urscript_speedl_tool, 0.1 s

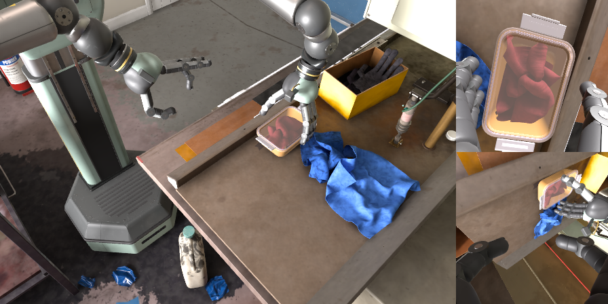R -110 585 620, 70 71 -2, 59 -57 58, 53, tips 0 -36 132, 23 103 129, 0 35 134, -23 103 129. L 153 715 666, -26 94 -22, -79 -8 61, 123, tips 0 71 147, 23 -70 147, 0 -70 148, -23 -70 148. Camera 789, 0 78 62, 100 0 0

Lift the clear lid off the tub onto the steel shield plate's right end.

speedl(in_tool([0.000, 0.000, 0.000, 0.00, 0.00, 0.00]), a=5) # right
rq_move(148) # right
set_thumb([0.000, 0.000, 0.000]) # right
set_index([0.000, 0.000, 0.000]) # right
set_middle([0.000, 0.000, 0.000]) # right
set_ring([0.000, 0.000, 0.000]) # right
speedl(in_tool([-0.009, -0.004, 0.074, -0.05, -0.02, -0.01]), a=5) # left
rq_move(0) # left
set_thumb([0.000, 0.000, 0.000]) # left
set_index([0.000, 0.000, 0.000]) # left
set_middle([0.000, 0.000, 0.000]) # left
set_ring([0.000, 0.000, 0.000]) # left
